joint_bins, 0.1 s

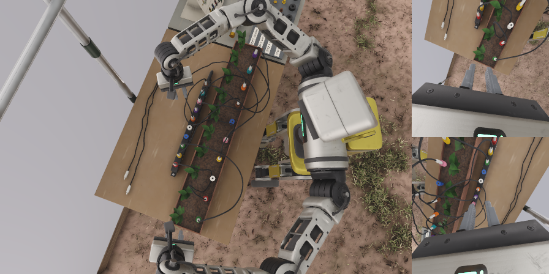R joints 123 23 -124 67 -43 84 -69, 525 -138 309, -7 18 -98, 98 21 -4, 24. L joints 115 47 -97 58 -67 101 -86, 532 337 360, 6 -26 -96, -98 17 -11, 24. Torso joints 472. Base. Camera 434 191 1135, 0 -20 -98, -100 1 0

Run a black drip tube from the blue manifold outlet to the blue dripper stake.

129 128 127 127 129 129 127 55 129 127 128 127 128 129 128 56 127 128 128 128
